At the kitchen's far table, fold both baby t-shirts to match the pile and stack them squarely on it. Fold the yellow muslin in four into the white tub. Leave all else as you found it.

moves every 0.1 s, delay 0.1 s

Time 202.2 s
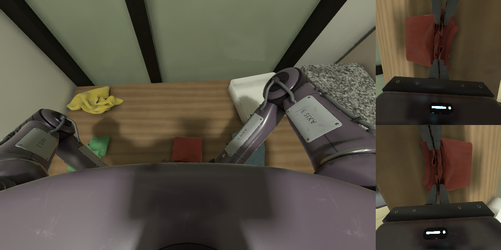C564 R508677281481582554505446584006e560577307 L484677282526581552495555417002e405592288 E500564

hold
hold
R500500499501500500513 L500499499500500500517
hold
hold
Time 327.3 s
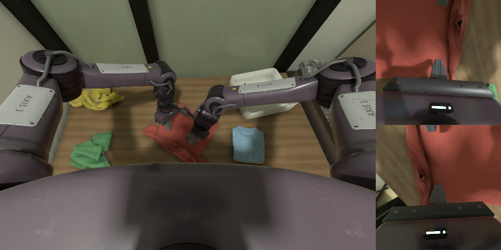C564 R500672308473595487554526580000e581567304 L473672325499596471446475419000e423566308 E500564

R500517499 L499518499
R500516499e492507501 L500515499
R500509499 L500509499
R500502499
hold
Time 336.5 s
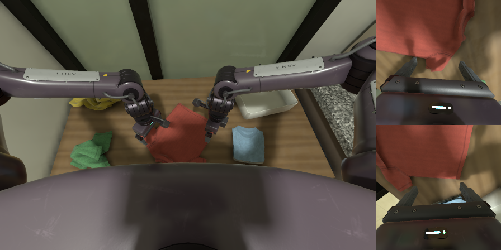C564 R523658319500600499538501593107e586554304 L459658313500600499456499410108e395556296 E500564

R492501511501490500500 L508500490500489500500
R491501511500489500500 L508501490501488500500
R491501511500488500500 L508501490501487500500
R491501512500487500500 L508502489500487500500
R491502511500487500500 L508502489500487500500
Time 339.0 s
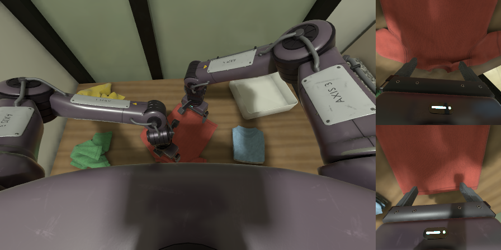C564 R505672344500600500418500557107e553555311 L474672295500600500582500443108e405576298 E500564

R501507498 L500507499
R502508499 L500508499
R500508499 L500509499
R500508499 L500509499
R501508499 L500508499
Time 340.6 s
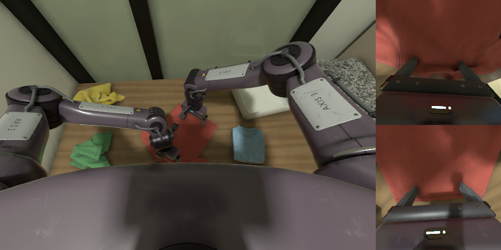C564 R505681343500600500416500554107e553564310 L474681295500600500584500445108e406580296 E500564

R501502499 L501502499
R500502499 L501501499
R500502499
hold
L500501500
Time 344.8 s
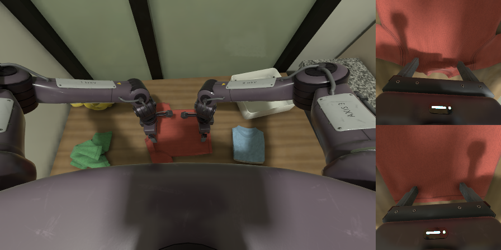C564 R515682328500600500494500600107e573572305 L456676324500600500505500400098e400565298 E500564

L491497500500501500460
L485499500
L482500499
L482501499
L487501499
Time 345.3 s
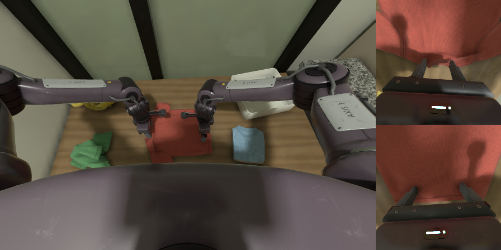C564 R515682328500600500494500600107e573572306 L448675324500600500504500400054e395563295 E500564

L492502499
L497506499
L499510499
L500511499
L500511499
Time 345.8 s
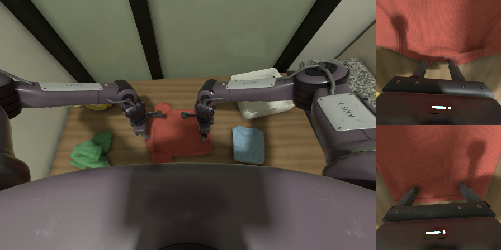C564 R515682328500600500494500600107e573572306 L446679324500600500504500400054e394564294 E500564

L500506500
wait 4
L501500499
L502500499
hold
hold
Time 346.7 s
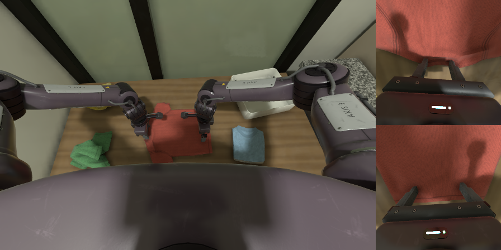C564 R515682328500600500494500600107e573572306 L446681324500600500504500400054e395566294 E500564

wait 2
L500501499
L500502499
L501502499
L501502499
hold
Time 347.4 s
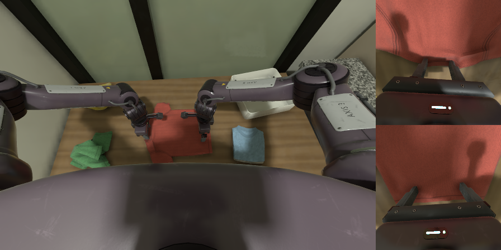C564 R515682328500600500494500600107e573572306 L446682325500600500504500400054e395566294 E500564

L500501499
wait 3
L499501499
L496501499
L493501499
L492501498
L492501498
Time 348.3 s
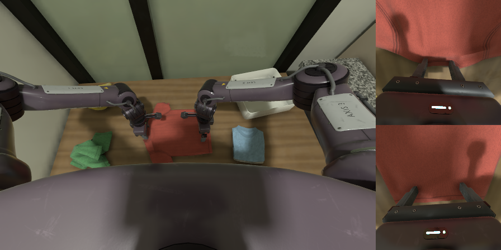C564 R515682328500600500494500600107e573572306 L444682325500600500504500400054e393566293 E500564

L492501498
L492501498
L492501498
L492501499
L491501498
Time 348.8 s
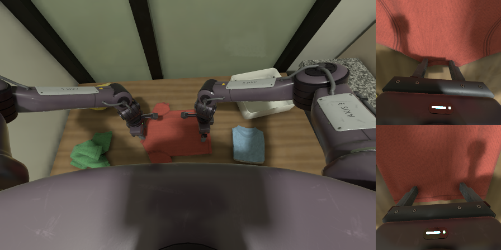C564 R515682328500600500494500600107e573572306 L440682324501600500504500400054e392565292 E500564

L493501498
hold
L498501499
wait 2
R501497498500501500490 L498495499499500501490
R501491498500501500490 L498489500499500501490
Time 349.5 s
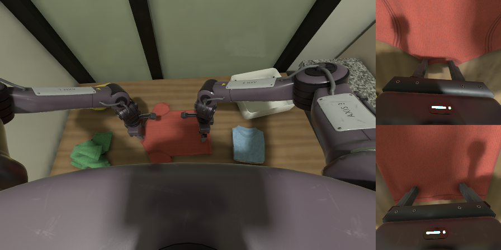C564 R514682328500600500494500600107e573572306 L438682324501600500504500400054e390565291 E500564

R501486500500500500490 L501486502500499500490
R501484501 L501485503
R500485502 L501485504500500501500
R501487503500501500460 L501486506500501501481
R502488506500501500460 L504487511
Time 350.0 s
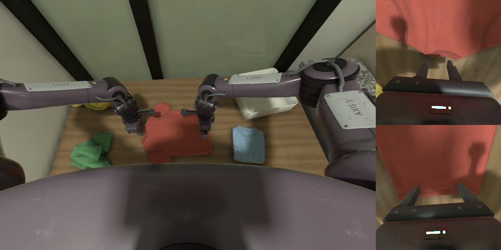C564 R515675328500600500494500600097e575568306 L438675326500600499504499400044e389562290 E500564

R503489510500501500460 L506487515500501500500
R504490515 L510488521500502500500
R505491518 L514488526500503500500
R506491521500500500460 L517490529e525496520
R506492523500500500460 L518491531500502500500
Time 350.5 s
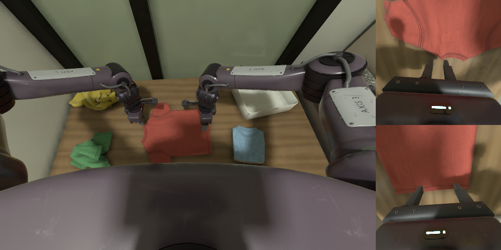C564 R516669335500600500496500600072e575565307 L442668336500600499501499400025e395560295 E500564

R505494522500501500464 L518493530500503500500
R505496520 L516495528
R504498517 L515498525500503500500
R503500514 L514500522500504500500
R503502513 L512503520501504500500
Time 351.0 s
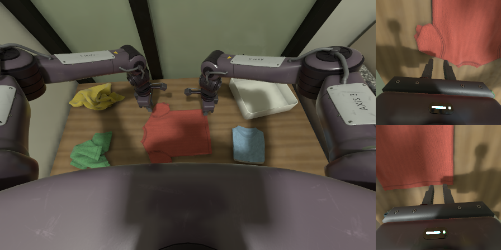C564 R519667348500600499497501600022e571564308 L452666354500600499495498400025e412560305 E500564

R503503512500501500500 L511505519501504500500
R502504510 L510506517501503500500
R502505508 L510506515501503501500
R502505507501501500500 L509507512500503501500
R501505506 L507506510500503500500
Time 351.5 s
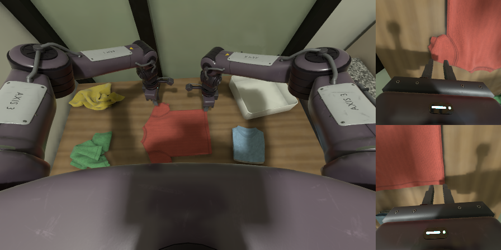C564 R520669354500600499498501600022e566565308 L458669364499600499489499401025e426564309 E500564

L504502506
R500500500500500500500
hold
hold
hold
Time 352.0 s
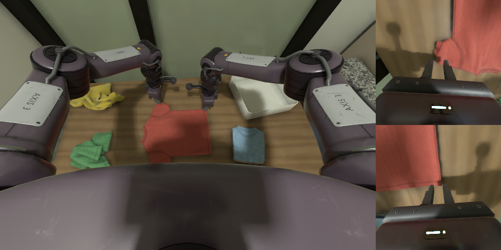C564 R520671356500600500498500600022e565566308 L459670366499600499487499401025e428564309 E500564

hold
R501499498 L500500498
L499500497
hold
hold
hold
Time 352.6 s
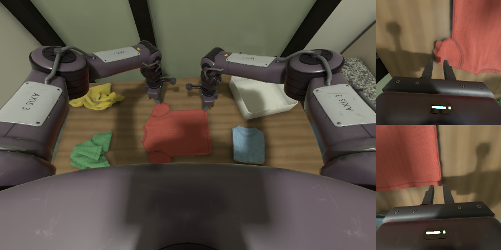C564 R520671356500600500498500600022e565566308 L459671366499600499487499401025e428565309 E500564

R500503499499500500503 L499500499499496500500
R498507500498500500500 L497501499498492500500
R497511499497500500500 L497504498498489500500
R498512499497500500500 L496506498498487500500
R498511499497500500503 L497509498498487500500
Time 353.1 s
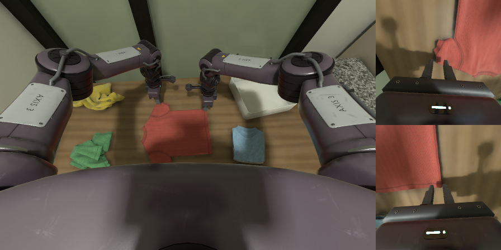C564 R519675356500600496498504600023e560569308 L458672366500600496500496400025e431567309 E500564

R499511498498500500500 L498512497498488500500
R500510498499500500500 L499515497498490500500
R501508498 L500515497499494500500
R501504498 L501509497500497500500
hold
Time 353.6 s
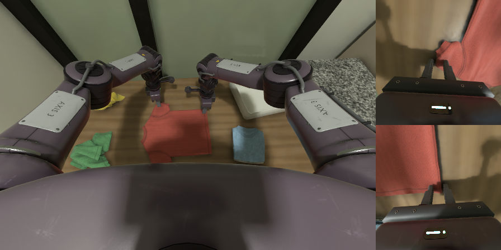C564 R519680356500600493498507600025e555573307 L457680366501600493518493402025e440574307 E500564

hold
L499498497
hold
hold
hold
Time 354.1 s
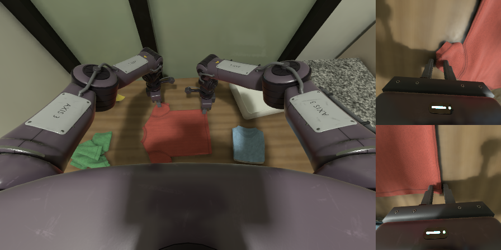C564 R519680356500600493498507600025e555573307 L457680367501600493518493402025e441575307 E500564

hold
L499498495
L499497494
L499497494
R501499497
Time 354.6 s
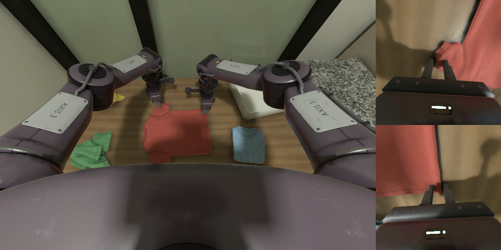C564 R519680356500600493498507600025e555573307 L457680366501600493518493402025e438574307 E500564

hold
hold
R500499498
R500501498 L500500496
R500502498 L500502496
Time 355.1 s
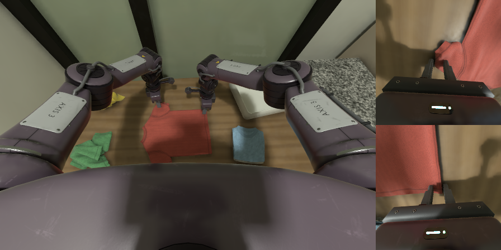C564 R519680356500600493498507600025e555573307 L457680366501600493518493402025e438574307 E500564

R500503498 L500502496
R501503498 L499502497
R501503497 L499502497
R501503497 L500501496
L500502496500500500497
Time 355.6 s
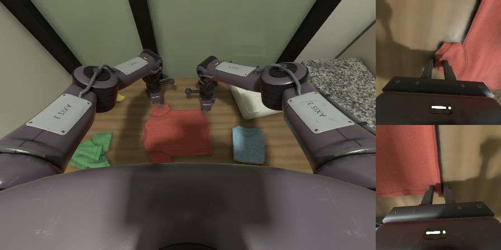C564 R519682356500600494498506600025e554574308 L457682367501600493518493402025e441576307 E500564

hold
hold
hold
L499502496
hold
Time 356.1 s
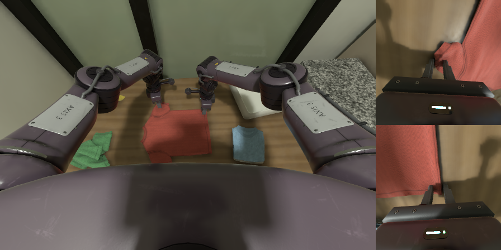C564 R519682357500600494498506600025e553574308 L457682367501600493518493402023e442576307 E500564

hold
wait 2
R501503497499500500493 L499502496500500500494
hold
R501503496500500500487 L500502495500500501490
R501503495
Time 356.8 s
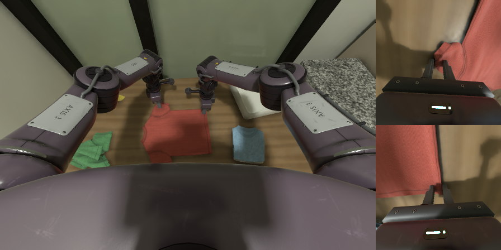C564 R519682356500600493498507600014e553574308 L457682367502600493518493402023e442576307 E500564

R501503496500500500495 L500502495500500500490
R501502496 L499502496501500500493
L499502496501500500493
R500503497 L499502496
hold
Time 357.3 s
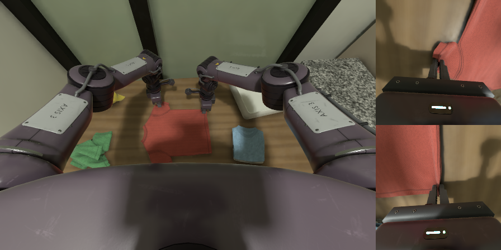C564 R519682356500600493498507600006e554574308 L457682366502600493518493402005e439575308 E500564

R501502496
L499501496
R501502497500500500495
L499502496
hold
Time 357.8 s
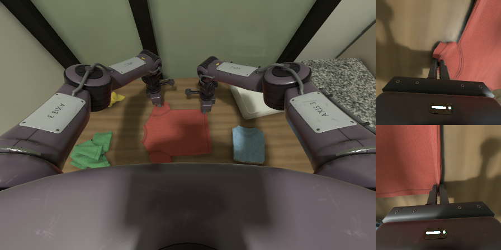C564 R519682355500600493498507600005e555573308 L457682365502600494518493402005e437575307 E500564

hold
hold
hold
R501501497501499500500 L499499494500500501500
R501499496503499500500 L499494492502501501500
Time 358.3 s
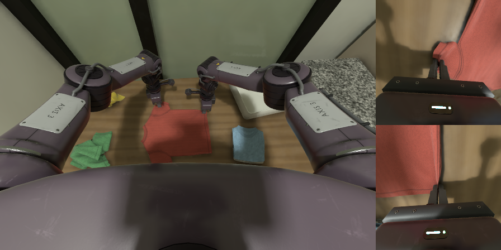C564 R519682355500600494498506600002e556573308 L457681365501600494518494402004e436574307 E500564

R500497496504500500500 L499491492503501500500
R500495496504500500500 L499488492504501500500
R501494495504500500500 L501487492504502500500
R501493495504500500500 L501486492504502500500
R501493495505500501500 L501487490504501501500
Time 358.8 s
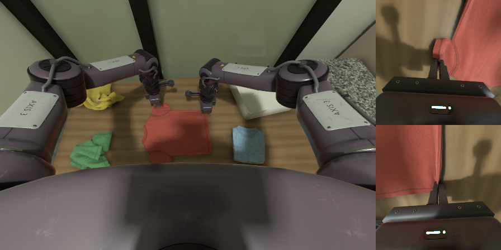C564 R519679353500600501497499600002e564571307 L457676361501600501515501401004e421569306 E500564

R501493495506500501500 L501486490505501501500
R501493495506500500500 L501486488506502500500
R500493494506499500500 L500486487506502500500
R500493493507499500500 L500486485505502500500
R501493492507500500500 L501487484506502500500
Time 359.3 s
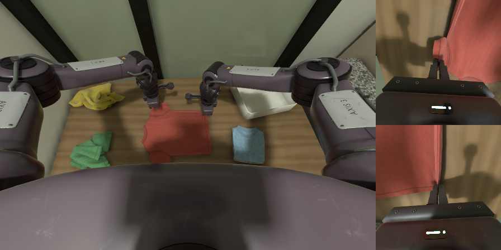C564 R519676351499599512497488599002e571569306 L457669356500599511512510401004e410566303 E500564

R501494492508500501500 L501488483507503501500
R501494491509500501500 L501489482508503501500
R501494491509499501500 L501490480508503501500
R501495491510499500500 L501491479508503500500
R501496490510500500500 L501493479508503500500
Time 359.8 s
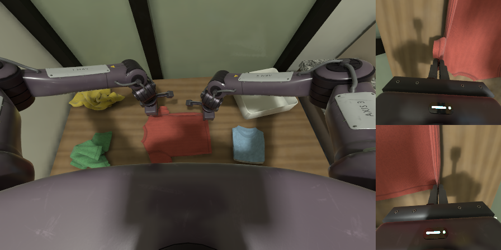C564 R519673346498596530496470595002e581568303 L458662345500597526506526404004e397563297 E500564

R500498490509500501500 L501497479508503501500
R500501491509499501500 L501502480508503501500
R501502492509499500500 L501505480508502500500
R501503492508500500500e502501499 L501506481507502500500e493503493
R500503492508500500500 L501507482507503501500
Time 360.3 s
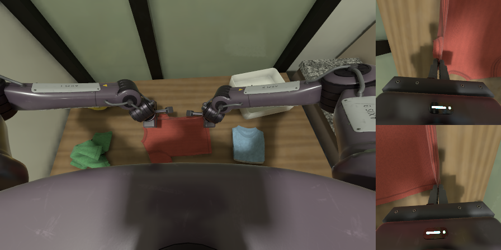C564 R520673342498589545496455589002e585569302 L458664335501592540501540408004e391564292 E500564

R500503492508499500500 L501508483507503501500
R501504492507499501500 L501510483506502500500
R501504493506500501500 L501511485506502500500
R501505493506500500500 L501512486506502500500
R500505494506500500500 L501512486505502500500
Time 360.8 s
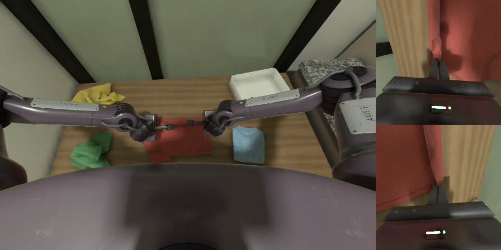C564 R520675339497583555496445583002e586570301 L459669327502587550497550413004e389566289 E500564

R500505494506500500500 L501512488505502500500
R500505494505499501500 L501512489504502500500e501509497
R501505495504499501500 L500511490504501500500e500512495
R501504496503500500500 L500511490503501500500e502512496
R501504496503500500500e498506499 L501510492503501500500e502510497
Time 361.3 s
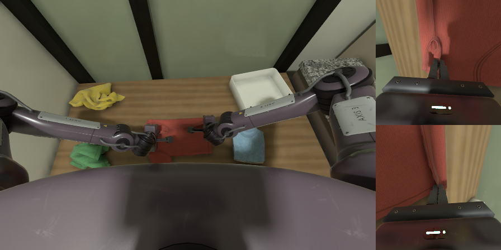C564 R520679336496578563495437578002e584571302 L459676321503582557495557418004e389572287 E500564

R501502498502500500500 L500506495e502507498
R501501499
hold
hold
hold
hold
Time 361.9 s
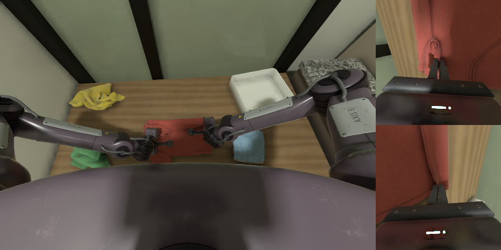C564 R520680336496577564495436577002e584572301 L459678320504581558494558419004e389573287 E500564

L501500500
R500500500 L502501501
L502500501
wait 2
L500500499
hold
R500499499500500500516 L500500499500500500514
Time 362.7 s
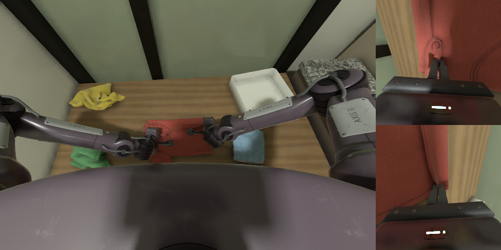C564 R520680336496577564495436577002e584572301 L459679321504581558494558419004e390574287 E500564

hold
R500500499 L500499499
hold
hold
hold
hold
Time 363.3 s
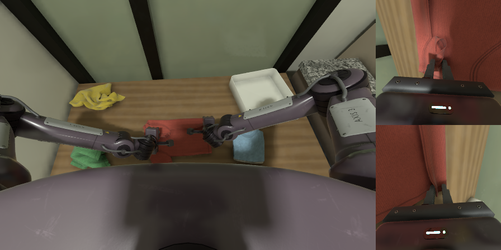C564 R519679337496576565496435576017e584572301 L459679321504581558494558419018e390574287 E500564

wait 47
R501503494498500500500 L500500495499500500500
R501503492497500500500 L500499490497499500500
R502502490497500500500 L501499488496499500500
R502501488497500499500 L501499487495499501500
R502499487496500499500 L501499485495498501500
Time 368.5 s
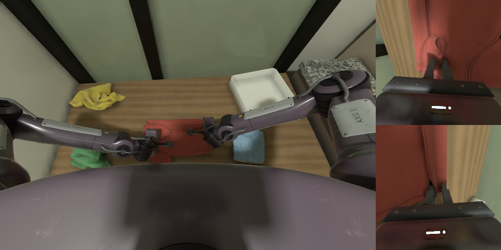C564 R520679334496578563496437578017e585573301 L459678317503584555495555417018e388574285 E500564

R502497487496500500506 L502497484495498500506
R502495485494500500500 L502496484493497499500
R501493483492500500500 L502495483492494499500
R501490481490500499500 L503491482491492499500
R502486478487500499500e508503494 L505486482490490499500
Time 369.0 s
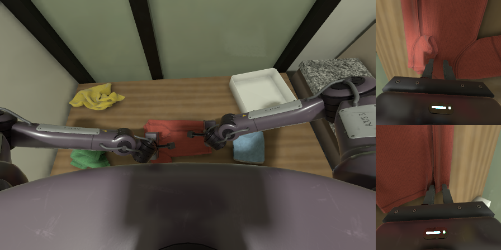C564 R520677327497584554495446584024e590574297 L460677309501590544501544410024e386579280 E500564

R502484477486500499500 L505483482489489499500
R502484477486500499500 L505483482489489500500
R503488477486500499500 L506487481490489500500e521510516
R502492477487500499500 L507491481490489499500e519500521
R501496478488501499500 L506495481490489499500e514496518
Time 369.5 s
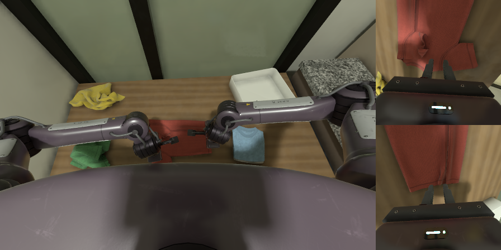C564 R521669315498595531494469595024e593574295 L463669299496597526520526406024e392588280 E500564

R501499480489501499500 L506499481491489498500e510495513
R501501482490500499500 L507501481493490497500e506493511
R500501482491500500500 L506502482493491497500e504493509
R500502484491501500500 L506503483493492497500e504493507
R501503485492501499500 L506503484494492498500e503493507
